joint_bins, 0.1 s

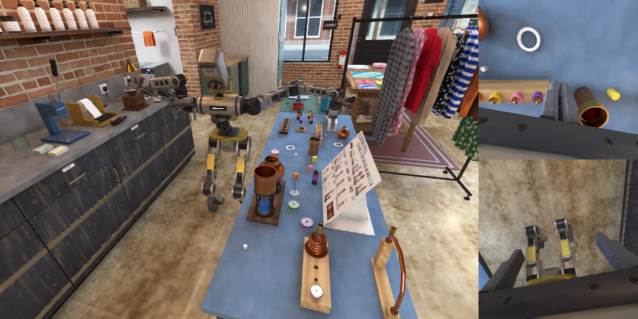R joints 134 41 -95 114 -50 98 -106, 315 -134 281, 0 0 -100, 0 -100 0, 110. L joints 65 128 -73 72 -75 89 20, 59 720 157, 2 5 -100, 96 -28 1, 3. Torso joints 299. Base. Camera 1490 463 751, -83 -20 -51, -21 98 -4

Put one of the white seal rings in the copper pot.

128 128 128 128 128 128 128 255 132 122 120 108 127 128 123 15 128 128 128 128
